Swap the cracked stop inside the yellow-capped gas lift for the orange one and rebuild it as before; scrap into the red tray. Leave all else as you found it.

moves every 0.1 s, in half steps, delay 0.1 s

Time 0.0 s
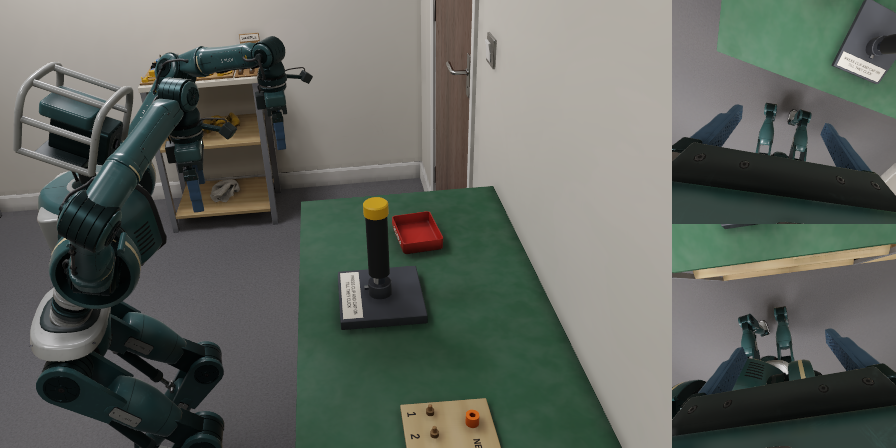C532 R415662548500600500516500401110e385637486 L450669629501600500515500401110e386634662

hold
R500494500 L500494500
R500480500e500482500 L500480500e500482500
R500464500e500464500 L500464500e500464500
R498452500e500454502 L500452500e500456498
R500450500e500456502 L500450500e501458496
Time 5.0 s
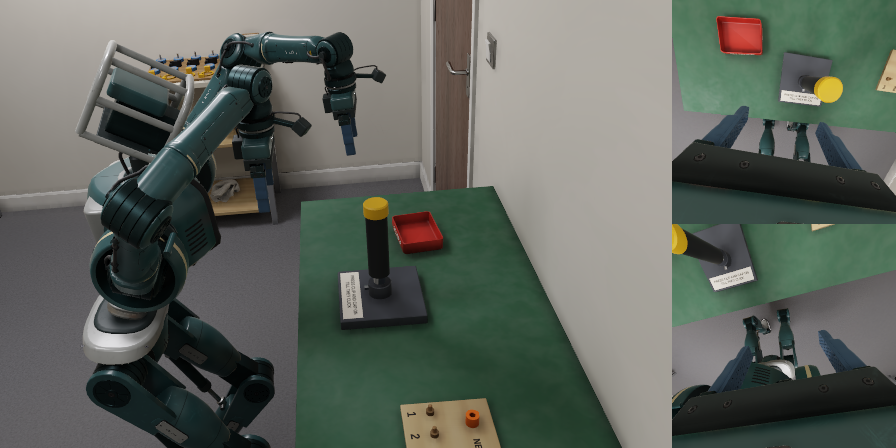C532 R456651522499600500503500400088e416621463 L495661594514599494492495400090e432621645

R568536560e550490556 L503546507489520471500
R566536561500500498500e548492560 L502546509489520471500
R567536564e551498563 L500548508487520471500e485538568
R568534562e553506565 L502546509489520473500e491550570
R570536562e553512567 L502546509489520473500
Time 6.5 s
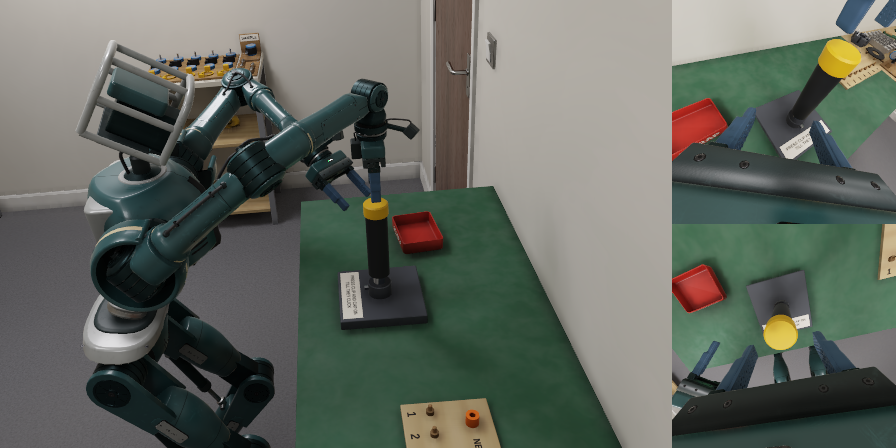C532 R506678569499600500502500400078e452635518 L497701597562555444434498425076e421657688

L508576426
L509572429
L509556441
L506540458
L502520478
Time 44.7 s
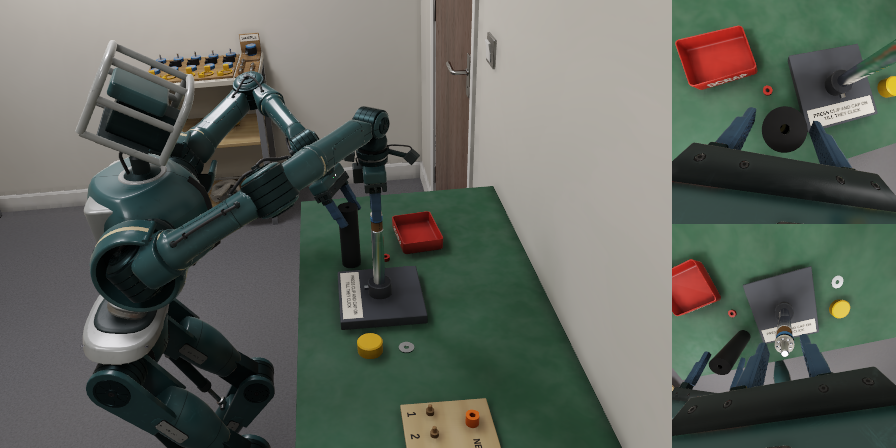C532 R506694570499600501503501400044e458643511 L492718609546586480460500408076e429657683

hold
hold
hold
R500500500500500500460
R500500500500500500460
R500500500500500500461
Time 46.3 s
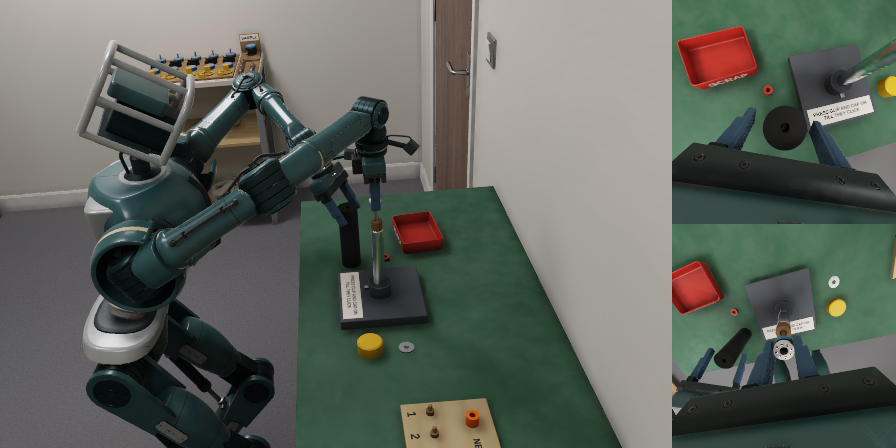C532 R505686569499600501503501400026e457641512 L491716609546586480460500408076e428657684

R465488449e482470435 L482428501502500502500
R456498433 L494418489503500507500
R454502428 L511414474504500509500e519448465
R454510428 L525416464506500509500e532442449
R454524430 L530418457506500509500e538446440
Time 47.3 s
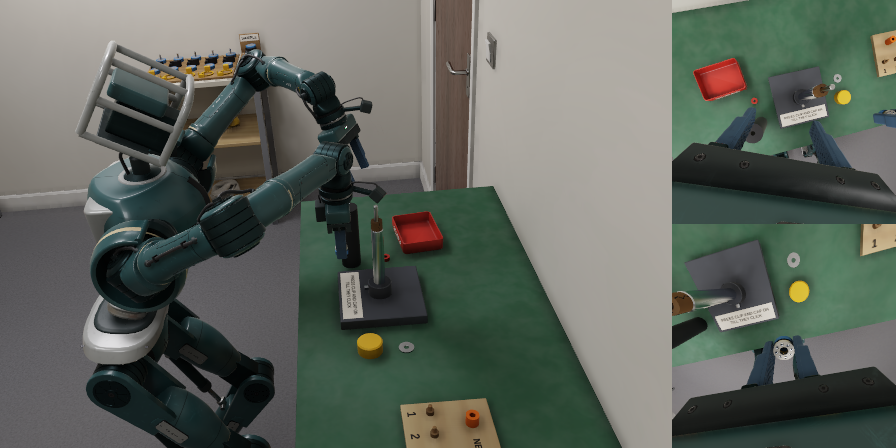C532 R485699538500600501502501400026e446638475 L499678589535592485460500408076e438637662

R482590476 L535496411e538490416
R484590475 L531500422e531496424
R484592475 L524500439e522498439
R482592474 L515500462
R482590476
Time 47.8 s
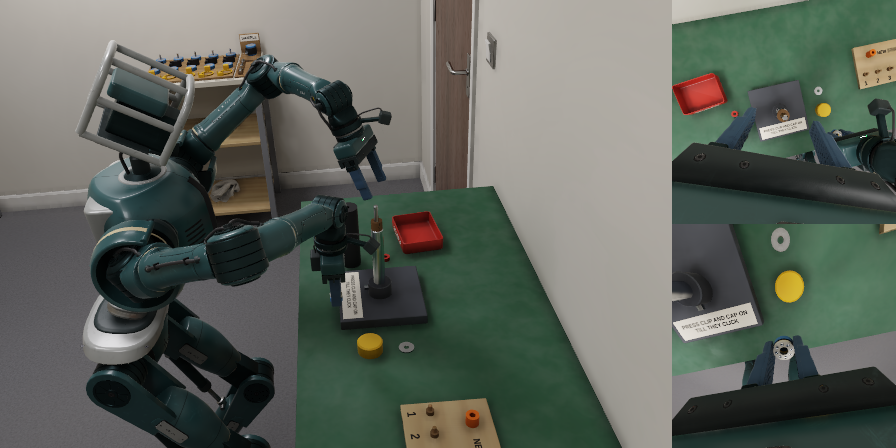C532 R481724531499600500502500400026e448647467 L507676568535593485460500408076e447634641

R484588479
R487588481
R492580488
R497564495500498500500e514542499 L500500500
R500548498e511538498
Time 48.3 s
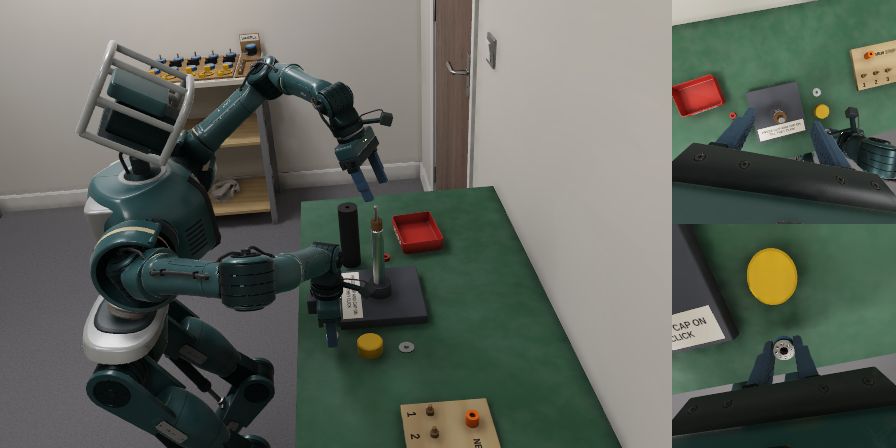C532 R478747526499600500502500400026e451658464 L507677568535592485460500408076e448634639

R500532498
R500518500
hold
hold
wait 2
R500502502500500500518 L500518500500500502468
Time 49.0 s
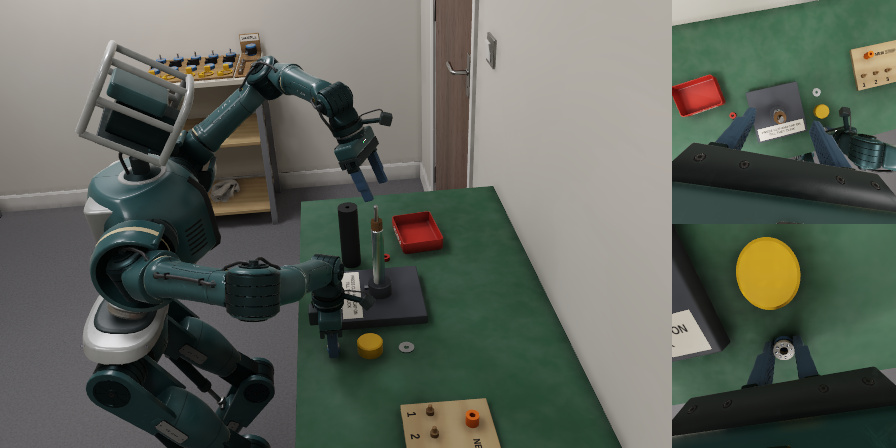C532 R478753526500600500503500400026e452663464 L507677568535592485460500408076e448634639

R500500502 L500540500
L500560502
R500498500 L500566502
L500564500
L500556500
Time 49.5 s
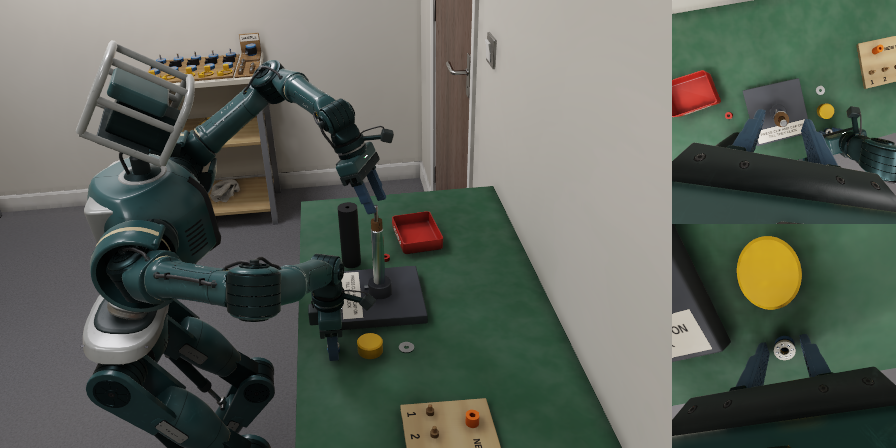C532 R478753526500600500503500400044e452663464 L507688568535593485460500408047e450638641

L498544500e506508503
L498536502
L498520500
hold
hold
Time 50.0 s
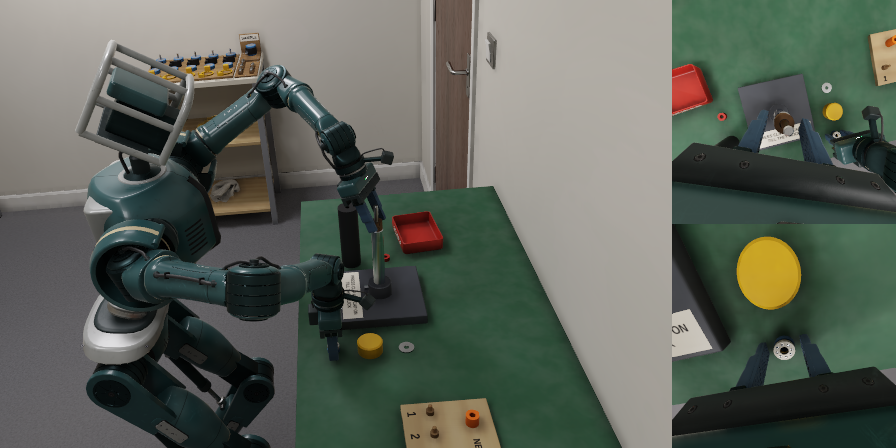C532 R478753526500600500503500400044e452663464 L507699568535593485460500408044e452641642

hold
hold
L502500500500500500460
L500500500500500500460
L500500500500500500461
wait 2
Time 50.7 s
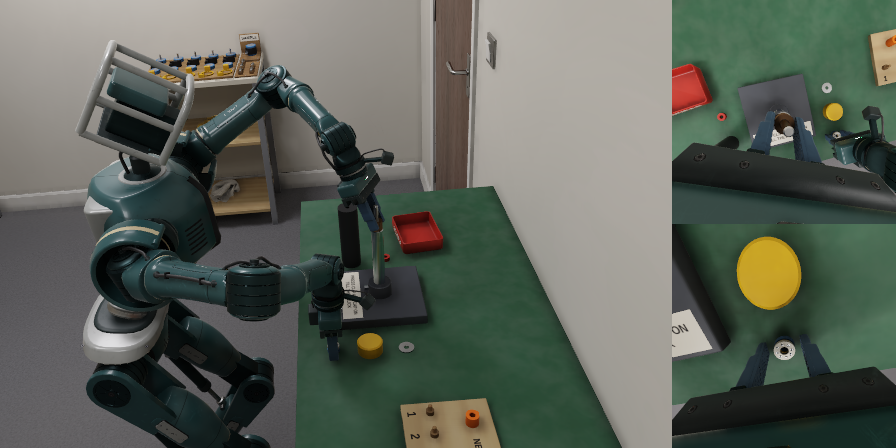C532 R478753526500600500503500400044e452663464 L507699568535593485460500408025e452641642

hold
R500496500 L500496500
R500476500 L500478500
R500454500 L500456500
R505434495500502498500 L502444500
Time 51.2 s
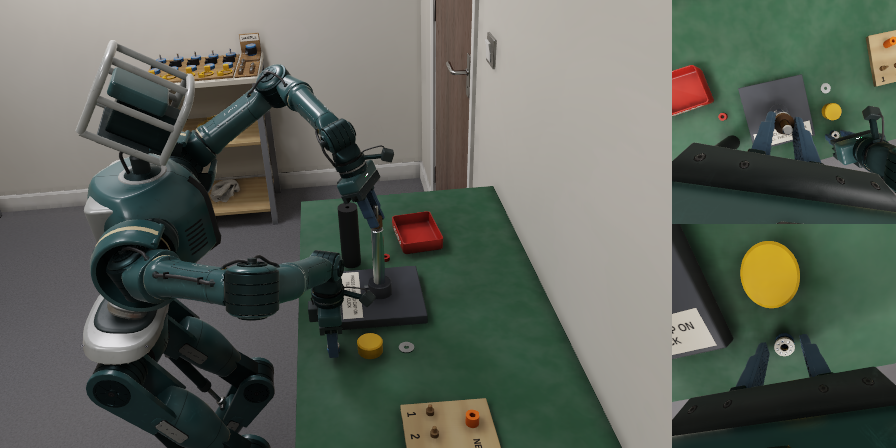C532 R478749526500600500503500400044e452662464 L507696568535593485460500408024e452641642

R515426486 L502442500
R537440468500504492500 L502442502
R558460450498508487500 L504444509
R573476436497508483500e476494477 L509464540e484488521
R578484431497508481500e479498480 L511482571
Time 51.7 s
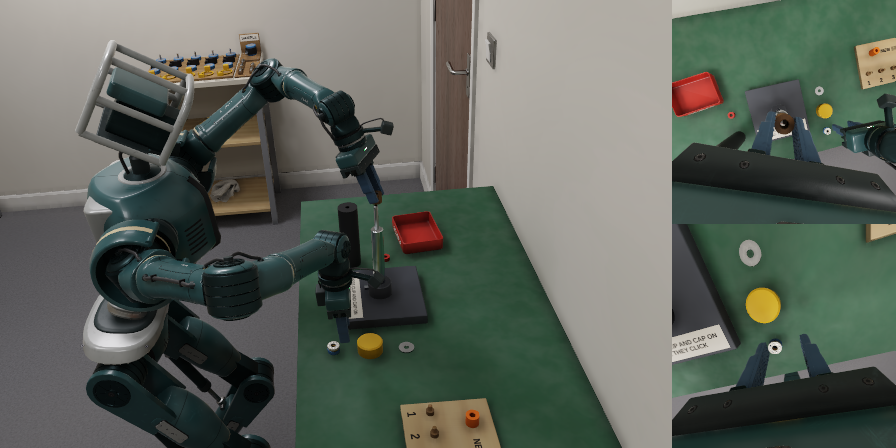C532 R487734518507600500499500400044e445657458 L507681569535593484460500408024e449636641

R580488430497510481500 L512496596
R578488431497510481500 L515500605
R579488427495510481500 L516502609
R578488429495510481500 L516502609
R578488431497508481500 L519510605502498500500e473520556
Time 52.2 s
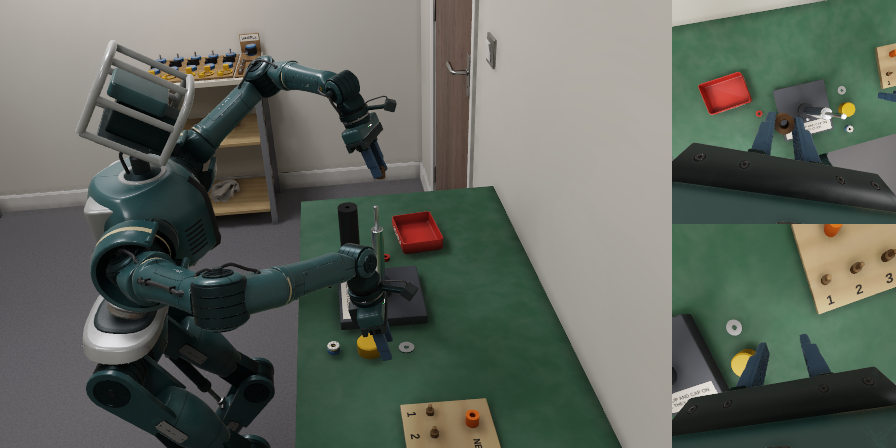C532 R509731499524597496490498401044e441658453 L511680596535592484460500408024e443640658

R578486429497508481500 L523522604502494500500e474522550
R578486429497510481500 L527540595500490500500e482528541
R578488431497510481500 L531558583500486500500
R576488433497508481500 L536574568502480500500
R571488436497508481500e512504510 L537586552500476500500
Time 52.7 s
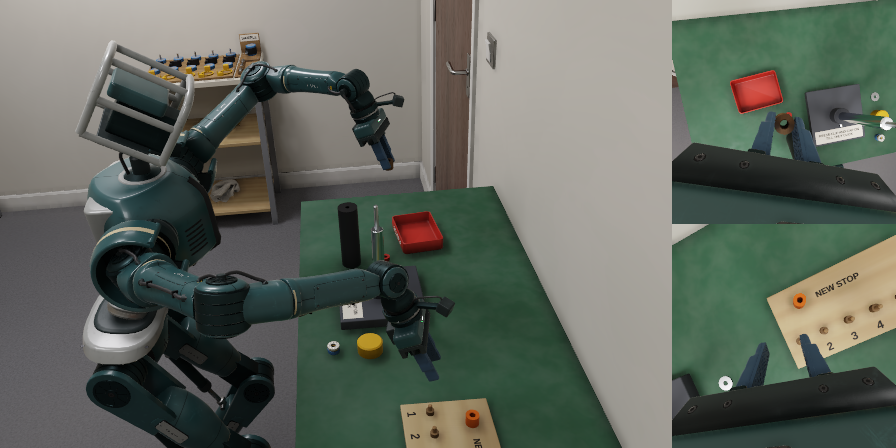C532 R530727480539592491481499402044e442661453 L518690622536593488468500405024e438647671

R559488448497508483500e512504510 L538596538500474500500
R542490463498506489500e511506508 L537600529500474498500
R522496480499502494500 L536600525500474498500
L536598525500474500500
L536598527500474500500
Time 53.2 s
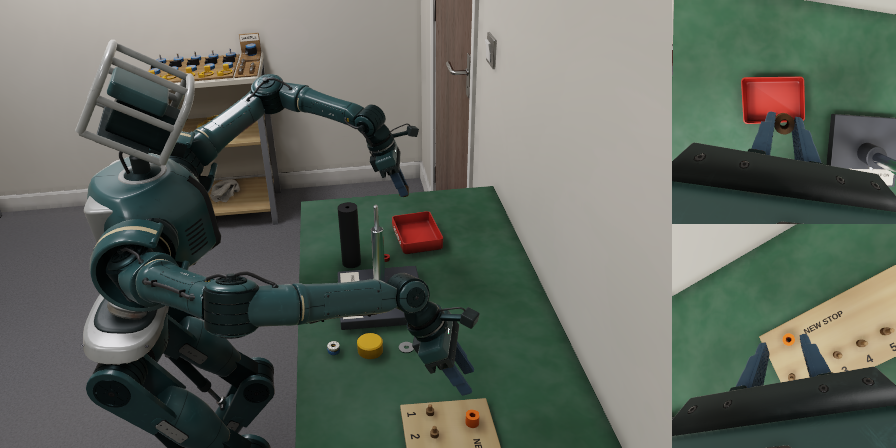C532 R542725469548587488476500403044e444663455 L529716632538593497492500400024e443656671

L534592525500476498500
L527576519500480498500
L520554514500486500500
L511526508
L502508502500498500500
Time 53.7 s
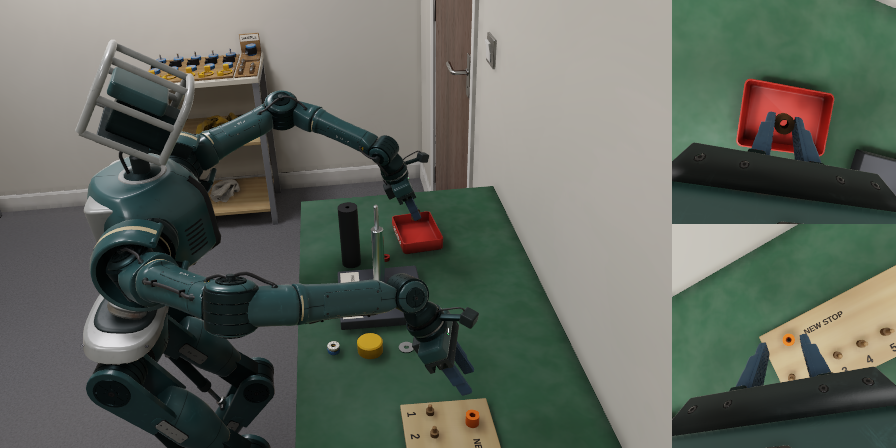C532 R542725470548587488476500403044e444663454 L536736637537593503510500400024e450666666

hold
hold
R514500492 L500498500
R525500486
R518500489
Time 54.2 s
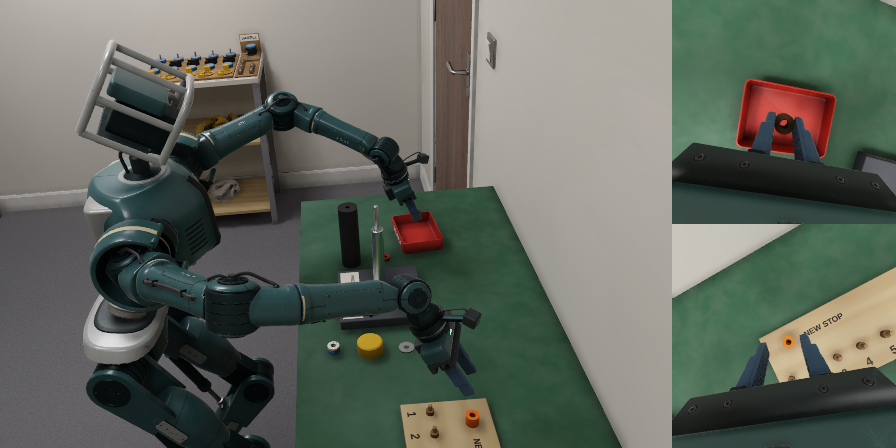C532 R544725469548587488476500403044e445663455 L536736637538593504510500401024e450667666

R507500497
hold
hold
R498520500 L501522494e506500491
R498542502 L502544490e513514486
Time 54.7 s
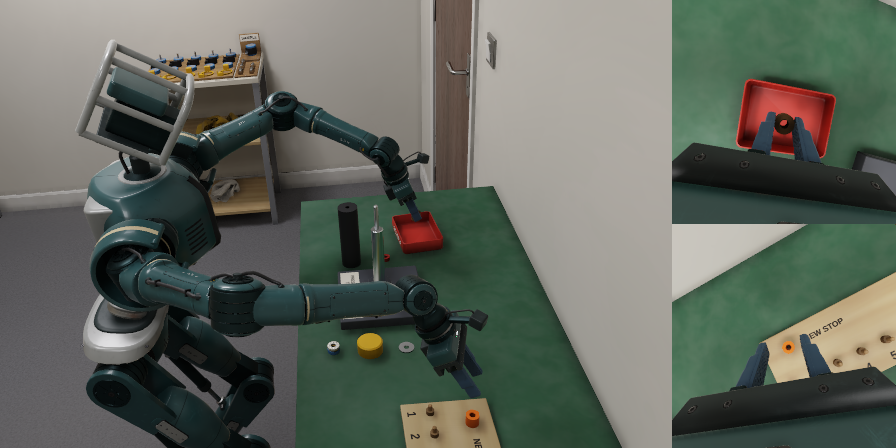C532 R545726468548587488476500403044e447664457 L536737637538593503510499401024e450667666

R498562502 L504548491
R497570504 L501542492
R498566502 L501534496
R500556500 L500530498
R502544498 L500516500
